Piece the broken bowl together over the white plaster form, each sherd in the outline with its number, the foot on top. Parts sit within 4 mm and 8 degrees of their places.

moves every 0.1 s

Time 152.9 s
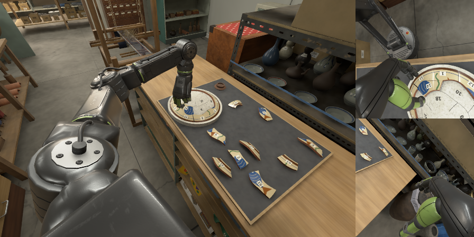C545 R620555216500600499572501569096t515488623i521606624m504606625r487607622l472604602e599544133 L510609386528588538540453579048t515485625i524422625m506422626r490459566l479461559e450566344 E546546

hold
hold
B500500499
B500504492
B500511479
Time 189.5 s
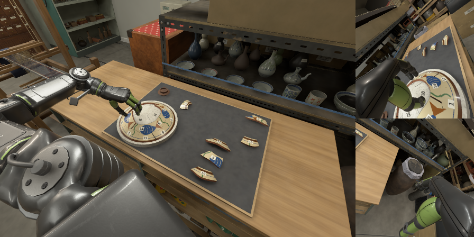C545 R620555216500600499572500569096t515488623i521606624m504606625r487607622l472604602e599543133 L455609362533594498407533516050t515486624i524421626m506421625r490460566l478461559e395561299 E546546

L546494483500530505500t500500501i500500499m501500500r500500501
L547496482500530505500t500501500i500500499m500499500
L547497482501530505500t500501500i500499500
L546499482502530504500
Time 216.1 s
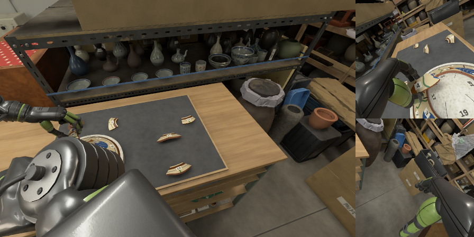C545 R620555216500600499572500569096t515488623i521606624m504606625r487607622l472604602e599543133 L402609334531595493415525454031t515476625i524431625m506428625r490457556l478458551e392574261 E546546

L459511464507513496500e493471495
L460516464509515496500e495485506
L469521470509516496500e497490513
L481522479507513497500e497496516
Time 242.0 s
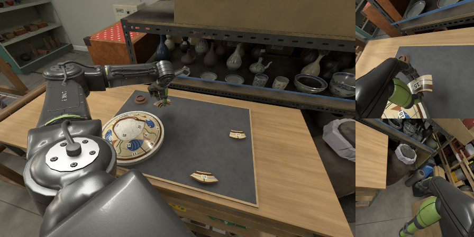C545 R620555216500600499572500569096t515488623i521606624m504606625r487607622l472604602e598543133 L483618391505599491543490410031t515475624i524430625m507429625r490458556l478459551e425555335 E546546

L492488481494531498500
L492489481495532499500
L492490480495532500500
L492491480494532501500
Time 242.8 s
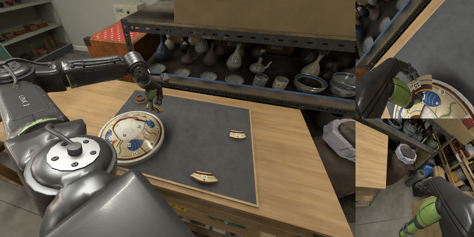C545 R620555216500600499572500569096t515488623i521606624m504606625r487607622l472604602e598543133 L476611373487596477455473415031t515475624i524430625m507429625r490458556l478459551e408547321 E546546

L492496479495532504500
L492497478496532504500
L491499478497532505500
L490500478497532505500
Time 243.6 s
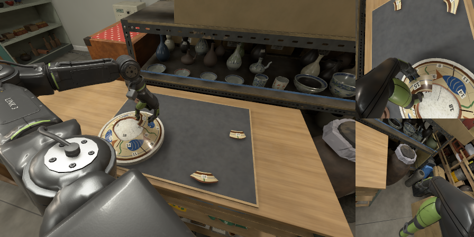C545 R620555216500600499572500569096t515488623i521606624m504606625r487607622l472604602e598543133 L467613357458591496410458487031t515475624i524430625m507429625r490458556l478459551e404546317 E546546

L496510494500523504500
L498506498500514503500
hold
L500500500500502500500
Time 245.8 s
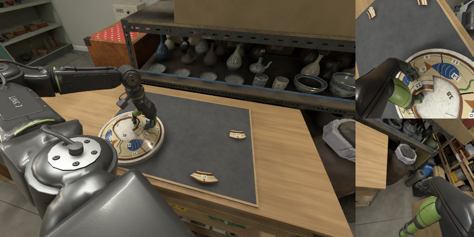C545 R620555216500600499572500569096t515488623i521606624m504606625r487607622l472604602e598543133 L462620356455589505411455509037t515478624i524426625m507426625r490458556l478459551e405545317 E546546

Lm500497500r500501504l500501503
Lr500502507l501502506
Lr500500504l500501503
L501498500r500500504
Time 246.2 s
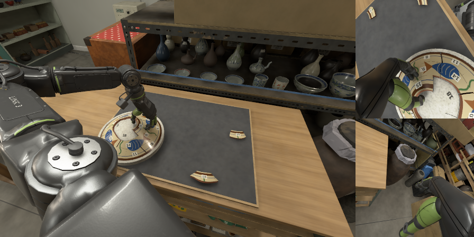C545 R620555216500600499572500569096t515488623i521606624m504606625r487607622l472604602e598543133 L462620356455589505411455509045t515483624i524423625m507422625r490459562l478460556e405545317 E546546

Lr500500502l500500502
L503496499r500500502
L504494499r500500502
L507490499l500500501
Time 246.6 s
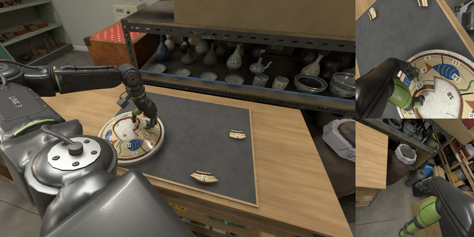C545 R620555216500600499572500569096t515488623i521606624m504606625r487607622l472604602e598543133 L463619356455589506411455509045t515483624i524423625m507423625r490459565l478460558e405545317 E546546

L509487499r500501501
L510485499l501500501
L509486499
L506491499
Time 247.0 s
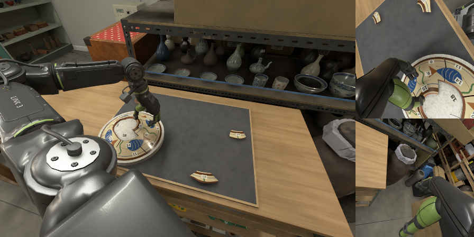C545 R620555216500600499572500569096t515488623i521606624m504606625r487607622l472604602e598543133 L467613356455589506411455509045t515483624i524423625m507423625r490460566l479460559e406546319 E546546

Ll500501501
hold
hold
L502493500499497499500t500506500i500495500m500495500
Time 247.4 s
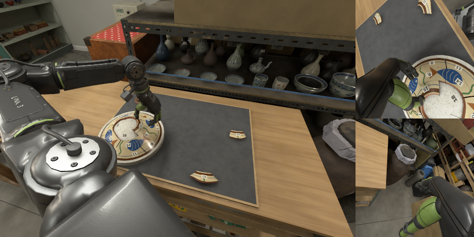C545 R620555216500600499572500569096t515488623i521606624m504606625r487607622l472604602e598543133 L468612355455589505411455509045t515483624i524423625m507422625r490460566l479461560e406546319 E546546

L507487500499492498500
L521482501500485496500
L537482502501480494500
L551486502501477493500
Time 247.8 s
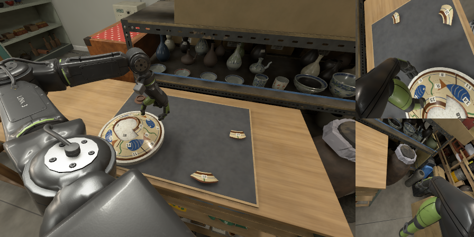C545 R620555216500600499572500569096t515488623i521606624m504606625r487607622l472604602e598543133 L479605356461592495409461487055t515489624i524418625m507418625r490460566l479461560e409547322 E546546

L560492502501477492500
L564497502502476493500
L563500502503476493500
L562503501503476493500e540508528
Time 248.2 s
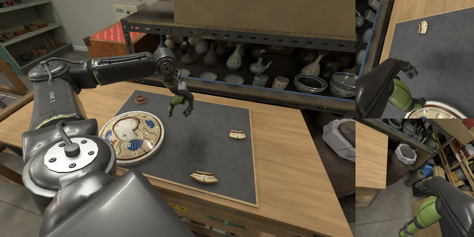C545 R620555216500600499572500569096t515488623i521606624m504606625r487607622l472604602e598543132 L507605356474596486416471455056t515489624i524418625m507418625r490460566l479461560e422552334 E546546

L563505501504476493500
L563506501505476493500
L562509500504476494500
L562511500505476494500
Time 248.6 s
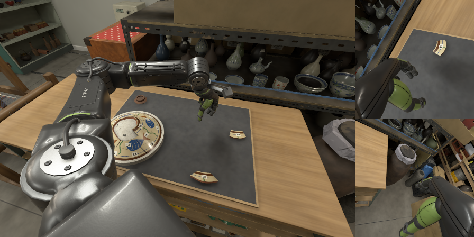C545 R620555216500600499572500569096t515488623i521606624m504606625r487607622l472604602e598543133 L534608356487598485434481427056t515489624i524418625m507418625r490460566l479461560e443556344 E546546

L561512500506476495500
L560515499506476495500
L559517499506476496500
L552518499507476497500
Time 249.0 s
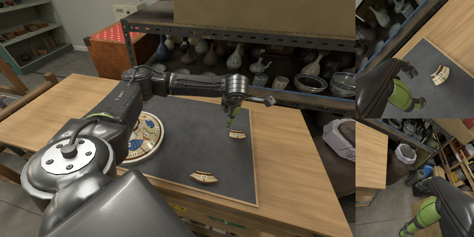C545 R620555216500600499572500569096t515488623i521606624m504606625r487607622l472604602e598543133 L561615356497600492463491408056t515489624i524418625m507418625r490460566l479461560e472563346 E546546

L543518499507477497500e558511489
L528516499505483498500
L515511500503489499500
L505506500
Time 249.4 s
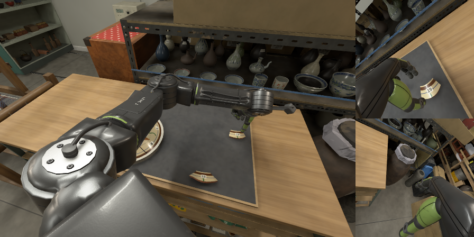C545 R619555216500600499572500569096t515488623i521606624m504606625r487607622l472604602e597543133 L572621356500600498484498401056t515489624i524418625m507418625r490460566l479461560e490567342 E546546

L500501500501498500500
hold
hold
hold
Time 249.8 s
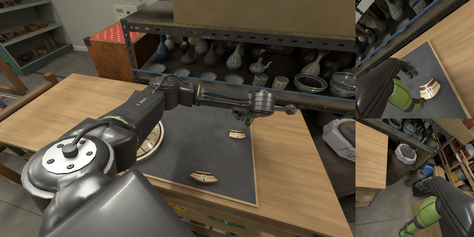C545 R619555216500600499572500569096t515488623i521606624m504606625r487607622l472604602e598543133 L572621356500600499485499401056t515489624i524418625m507418625r490460566l479461560e491567342 E546546

hold
L498499501
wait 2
L498499500
hold
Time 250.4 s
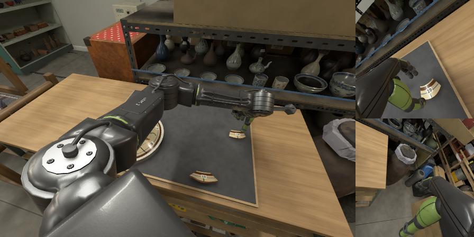C545 R619555216500600499572500569096t515488623i521606624m504606625r487607622l472604602e598543133 L572621356500600499485499401056t515489624i524418625m507418625r490460566l479461560e491567342 E546546

hold
L499507499
L499516499500500499500
L499524499
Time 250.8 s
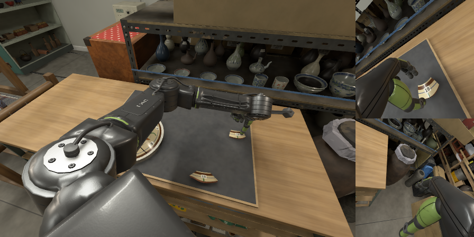C545 R619555216500600499572500569096t515488623i521606624m504606625r487607622l472604602e598543133 L572626356501600499485499401056t515489624i524418625m507418625r490460566l479461560e491569341 E546546

L499527499
L499526499
L499522499
L499516499500501499500
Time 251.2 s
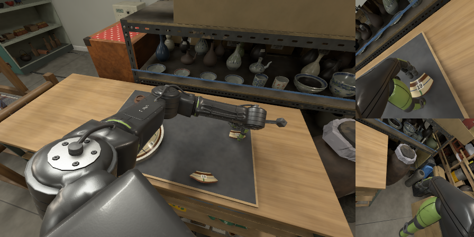C545 R619555216500600499572500569096t515488623i521606624m504606625r487607622l472604602e598543133 L572637355501600498485499401056t515489624i524418625m507418625r490460566l479461560e491575339 E546546

L499510500t500493500i500506500m500506500e501502499
L498505501500500500500t500497500i500501500m500501500
L499501500t500492500i500503500m500503500r500500499l500499499
Lt500496500i500505500m500505500r499500500l500499500
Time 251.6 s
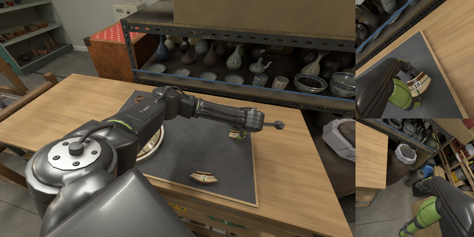C545 R619555216500600499572500569096t515488623i521606624m504606625r487607622l472604602e597543132 L572639356501600498484499401047t515483624i524421625m507421625r490460566l478461559e492576339 E546546

Lt500496500i500505500m500505500r500500501
Lt500496500i500505500m500505500r500500501
Lt500501500i499500500m500502500
Lt500496499i500502499r500500499l501500499
Lt501491499i499504500m499503499r500500497l501500498
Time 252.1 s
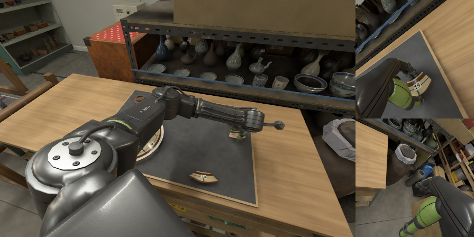C545 R619555216500600499572500569096t515488623i521606624m504606625r487607622l472604602e597543132 L572639356501600498484499401041t515481624i524425625m507425626r490460566l479460559e492576339 E546546

Lt501487498i500505500m499505499l501500497
L499495500t501489498i499505499m500505498r500500497
L499491500t501488498i500507499m500507498r500500497l500500498
L499485500r500500497l500500498
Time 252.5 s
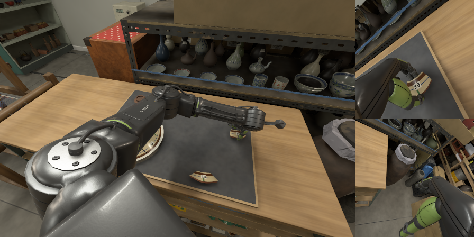C545 R619555216500600499572500569096t515488623i521606624m504606625r487607622l472604602e597543132 L572637355501600498484499401039t515480624i524426625m506426625r490460562l479460556e491575339 E546546

L498479500t500488498r500500497l500500498
L492475500500502500500r500500497l500499498
L484474500501506499500
L467472501503511499500r500499497l500499498
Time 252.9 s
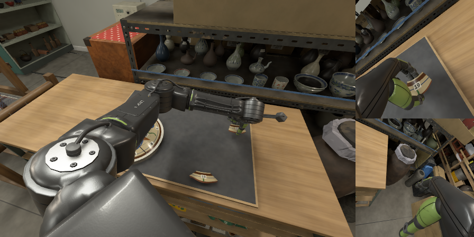C545 R619555216500600499572501569096t515488623i521606624m504606625r487607622l472604602e597543132 L568627356502600500478500402039t515480624i524426626m506426625r490460559l478459554e486571342 E546546

L452471501504515499500e443482514
L442474502505517499500e430480510
L440479501505518498500t501488498r500499499l500499498e425481502
L439483501504518498500
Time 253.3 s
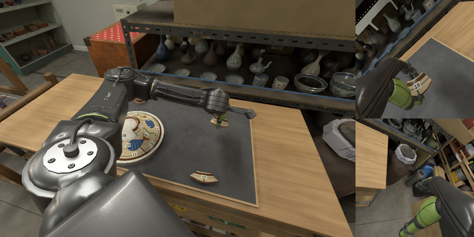C545 R620555216500600499572500569096t515488623i521606624m504606625r487607622l472604602e598543132 L544617356505600506455508411039t515480624i524426626m506426625r490459557l478458552e459563346 E546546

L439485501504518498500
L439487501504518498500m500506499r499499499
L438488501504517498500
L437489501503517498500
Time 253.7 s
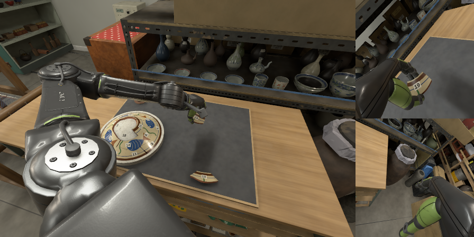C545 R620555216500600499572500569096t515488623i521606624m504606625r487607622l472604602e598543133 L518611357511599510434515427039t515480624i524426626m507426625r490458556l478458551e424555335 E546546

L439491501503517497500
L443493501502517497500
L448494501502515497500
L457494501502513497500
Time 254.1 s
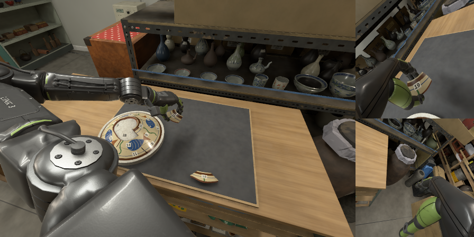C545 R620555216500600499572500569096t515488623i521606624m504606625r487607622l472604602e599543133 L495608358518598510420521444039t515480624i524426626m507426625r490458556l478458551e402543314 E546546

L467496501501511498500e487475474
Re500500500 L474497502501508499500e492486481
L476498502501507499500e490502481
L476498501501507499500e487516478
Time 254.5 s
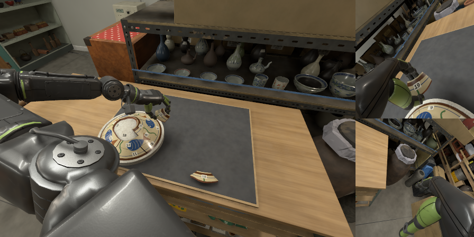C545 R620555216500600499572500569096t515488623i521606624m504606625r487607622l472604602e598543133 L483607359521597510414523454039t515480624i524426626m507426625r490458556l478458551e397537303 E546546

L470497501501509498500
L460498500501512497500
L452498500501515496500
L446499501501517495500
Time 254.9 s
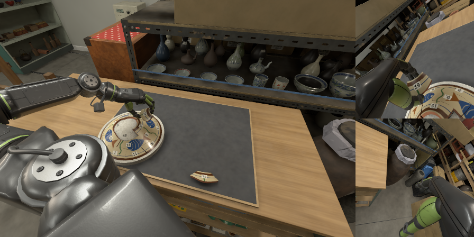C545 R620555216500600499572500569096t515488623i521606624m504606625r487607622l472604602e599543133 L465607359528596507409528470039t515480624i524426626m507426625r490458556l478458551e391550291 E546546

L441501502501518495500
L440504503501519496500
L441507503501519496500
L447513503500518496500
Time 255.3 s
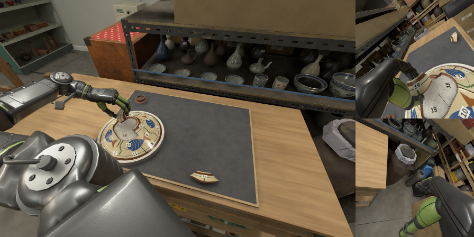C545 R620555216500600500572500569096t515488623i521606624m504606625r487607622l472604602e599543133 L440609360537593500407537495039t515480624i524426626m507426625r490458556l478458551e391559290 E546546

L457517503499517496500
L475517502499513498500
L491514501500509500500t502488498i499507499r500499500
L499508500500505501500
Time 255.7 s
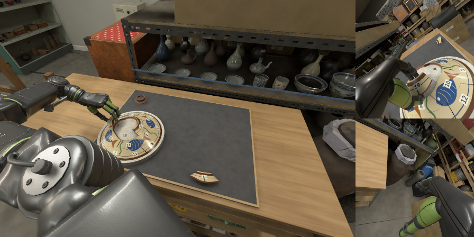C545 R620555216500600499572500569096t515488623i521606624m504606625r487607622l472604602e599543133 L431616360540591494409540511039t515480624i524426626m507426625r490457556l478458551e395561299 E546546

L501502500
hold
hold
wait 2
L502499500
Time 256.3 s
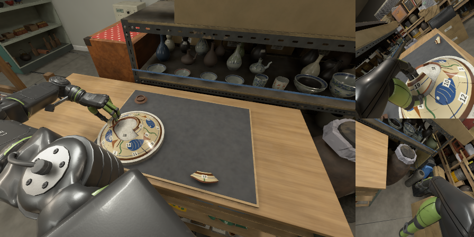C545 R620555216500600499572500569096t515488623i521606624m504606625r487607622l472604602e599543133 L431616360539592493409540511039t516480624i524426626m507426625r490457556l478458551e395561300 E546546

L503499500
hold
hold
hold
L504504500499501500500
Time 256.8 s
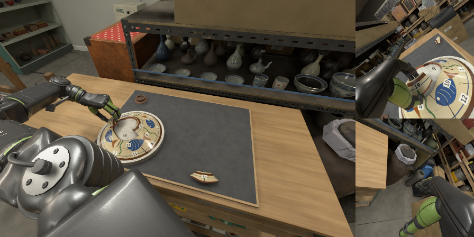C545 R620555216500600499572500569096t515488623i521606624m504606625r487607622l472604602e599543133 L431616360539592493409540511039t516480624i524426626m507426625r490457556l478458551e395561300 E546546

L507508500e503508505
Re501500500 L507508501498502499500e504509505
L506507500e503506505
L505505500499501500500e502504504
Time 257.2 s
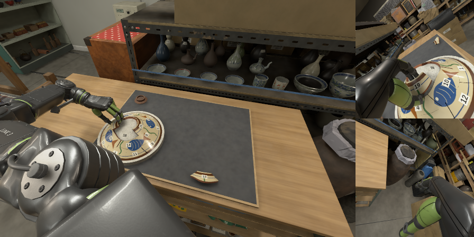C545 R620555216500600499572500569096t515488623i521606624m504606625r487607622l472604602e599544133 L434620360540591490410541512039t516480624i524426626m507426625r490457556l478458551e397564302 E546546

L503502500e501501502
Le501501502
Re500500500 L501499500
hold
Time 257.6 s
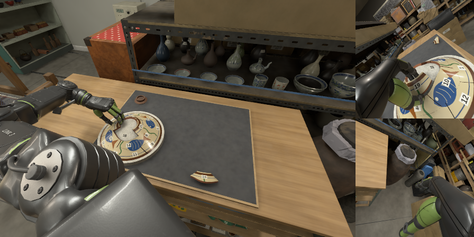C545 R620555216500600499572500569096t515488623i521606624m504606625r487607622l472604602e598543133 L434621360540591490410541513039t516480624i524426626m507426625r490457556l478458551e397565302 E546546

hold
hold
Lt500488498
Lt500494499i500503499m500503499
Lt501500500i500500501m500501500
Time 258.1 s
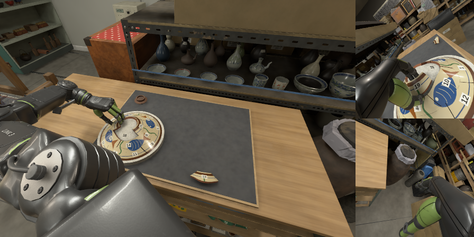C545 R620555216500600499572500569096t515488623i521606624m504606625r487607622l472604602e599544133 L434621360540591490410541513039t516480624i524426626m507426625r490457556l478458551e397565302 E546546

Lt500502500i500498500m500498500
Lt500504500i500496500m500495500
Lt500506500i500493499m500492500r500501502l500501501
Lt499506500m500495500r500500504l501503503
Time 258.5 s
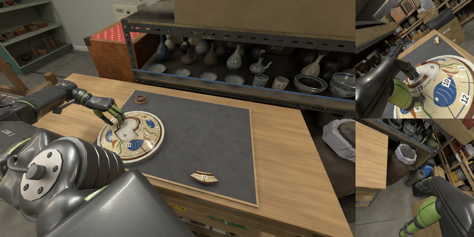C545 R620555216500600499572500569096t515488623i521606624m504606625r487607622l472604602e599544133 L434621360540591490410541513048t516485625i524422626m507421626r490457556l478458551e397565302 E546546

Lt499503500i500497500r500501503l500501504
Lr500502506l500501503
Lr500502505l500499504
L500498500m499500500r500501505l501501505
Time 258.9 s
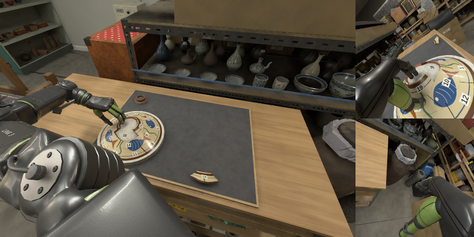C545 R620555216500600499572500569096t515488623i521606624m504606625r487607622l472604602e599544133 L434621360540591490410541512054t515488625i524418626m507419626r490460563l478460555e397565302 E546546

L499496500r500500502
L498495500r500500502
L496492500
L493488501
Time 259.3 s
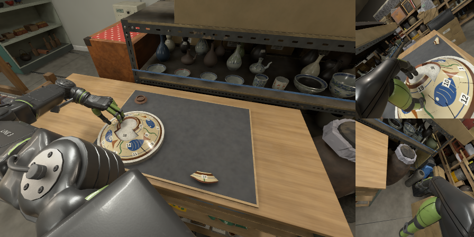C545 R620555216500600499572500569096t515488623i521606624m504606625r487607622l472604602e599544133 L433619360540591490410541513054t515488625i524419626m506419626r490460566l479461559e397564302 E546546

L491486501
L491485501
L493488501
hold
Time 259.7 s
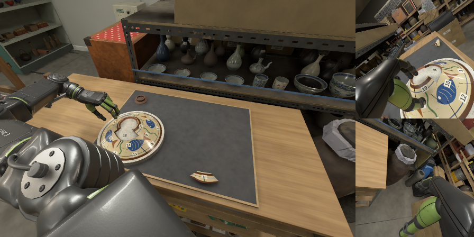C545 R620555216500600499572500569096t515488623i521606624m504606625r487607622l472604602e599544133 L429613361540591490410541512054t515488625i524419626m506419626r490460566l479461559e396563302 E546546

hold
hold
L503493499500504500500
L508487497500507500500
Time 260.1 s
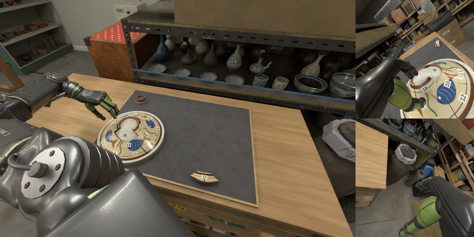C545 R620555216500600499572500569096t515488623i521606624m504606625r487607622l472604602e599544133 L429612361540591489410541514054t515488625i524419626m506419626r490460566l479461559e397563302 E546546

L520483493500513501500
L533482487500519501500
L546485482500521501500
L554491478500521501500
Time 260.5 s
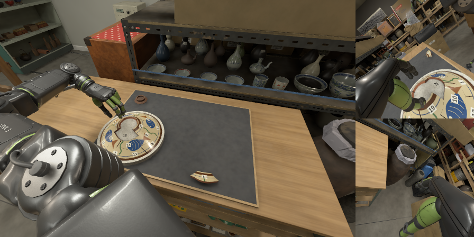C545 R620555216500600499572500569096t515488623i521606624m504606625r487607622l472604602e599544133 L442605355535592480416540536054t515488625i524419626m506419626r490460566l479461559e398560306 E546546

L556496476500521501500
L556499476501521501500
L557501476501521500500
L558502476500522500500
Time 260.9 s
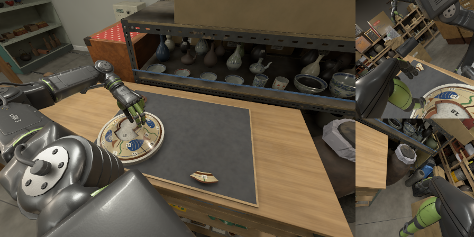C545 R620555216500600499572500569096t515488623i521606624m504606625r487607622l472604602e599544133 L465605345526592471431538561054t515488625i524419626m506419626r490460566l479461559e402557314 E546546

L557504475500521500500
L557506475501521500500
L556507475501521500500
L556508475501521500500
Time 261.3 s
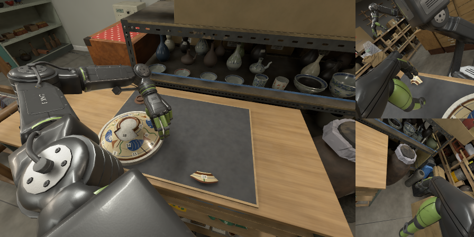C545 R620555216500600499572500569096t515488623i521606624m504606625r487607622l472604602e599544133 L488608333514593465453537580054t515488625i524419626m506419626r490460566l479461559e417551330 E546546

L556509474500521500500
L554511474500521500500
L553513474501521499500
L552514474501520499500
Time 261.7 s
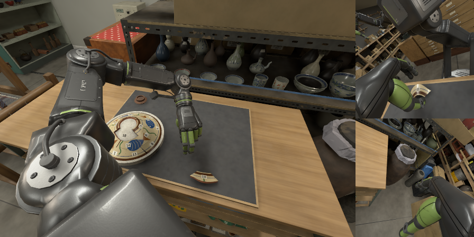C545 R620555216500600499572500569096t515488623i521606624m504606625r487607622l472604602e598544133 L511613322502593463481537591054t515488625i524419626m506419626r490460566l479461559e444549344 E546546

L546514474501520499500
L538515477501520499500
L525512483501515500500
L514508490501509499500
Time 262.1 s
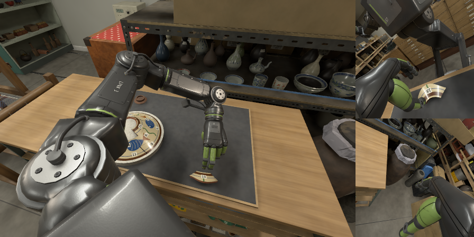C545 R620555216500600499572501569096t515488623i521606624m504606625r487607622l472604602e598544133 L527619312492593465507536593054t515488625i524419626m506419626r490460566l479461559e469552348 E546546

L504504495500504499500
hold
L498499500500500500500
L499499501
